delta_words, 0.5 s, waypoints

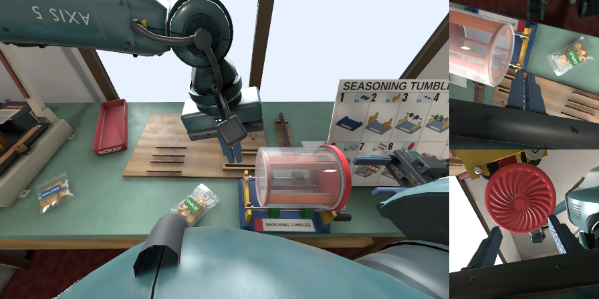R 306 316 211, -100 -2 2, -2 -5 -100, 70. L 18 257 216, 22 98 0, -98 22 1, 4. Base. Head -15 48. Camera 479, 0 74 67, 100 0 0

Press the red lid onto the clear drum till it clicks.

R up 1 tipaway 0 L left 10 up 18 tipleft 1 open 36 B500500500 E501499
